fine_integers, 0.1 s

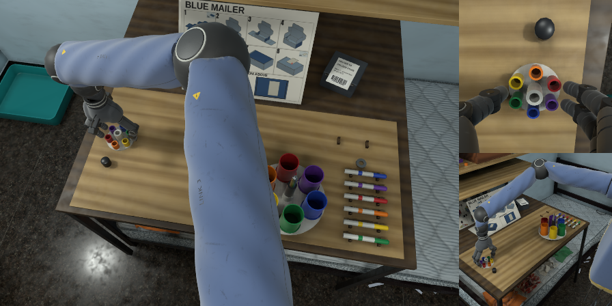R 825 165 826, 0 0 -100, 24 97 0, 83, tips 0 -54 177, 15 52 178, -15 52 178. Base. Camera 268 -207 1797, 44 1 -90, 0 -100 -1
82476,16477,82556,3833,31143,27,8303,0,-5375,17695,1517,5185,17845,-1517,5171,17846,0,0,0

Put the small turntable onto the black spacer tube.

82455,16442,81845,3832,31115,66,8812,0,-5576,17683,1517,5423,17826,-1517,5407,17829,-2,-3,2
